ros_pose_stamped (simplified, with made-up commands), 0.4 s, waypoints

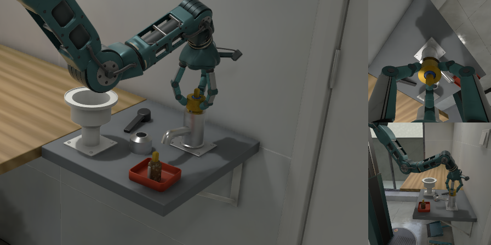R 583 9 1005, -1 0 -100, -90 -44 0, 39, tips 0 -28 151, 25 14 151, -23 14 152. Base. Camera -416 -964 1606, 64 64 -43, 73 -68 8
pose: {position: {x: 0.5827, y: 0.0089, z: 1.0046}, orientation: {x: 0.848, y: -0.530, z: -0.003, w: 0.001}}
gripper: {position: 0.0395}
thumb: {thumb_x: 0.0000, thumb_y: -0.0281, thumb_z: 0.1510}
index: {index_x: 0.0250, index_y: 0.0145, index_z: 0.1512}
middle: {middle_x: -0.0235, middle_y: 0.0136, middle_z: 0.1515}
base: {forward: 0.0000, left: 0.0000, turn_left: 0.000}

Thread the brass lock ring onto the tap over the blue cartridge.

pose: {position: {x: 0.5827, y: 0.0079, z: 1.0036}, orientation: {x: 0.767, y: -0.642, z: 0.002, w: 0.000}}
gripper: {position: 0.0245}
thumb: {thumb_x: 0.0000, thumb_y: 0.0028, thumb_z: 0.1350}
index: {index_x: -0.0148, index_y: -0.0065, index_z: 0.1225}
middle: {middle_x: 0.0174, middle_y: -0.0064, middle_z: 0.1225}
